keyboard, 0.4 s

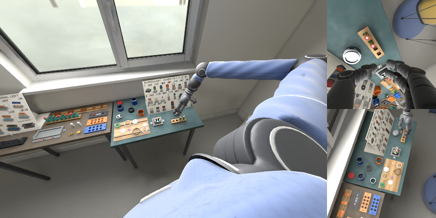R 104 644 584, -41 89 -19, -27 -32 -91, 21, tips 0 -22 177, 15 21 178, -15 20 178. Head -35 46. Camera 763, 0 72 69, 100 0 0

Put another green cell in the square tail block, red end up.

> d27 f24 w4
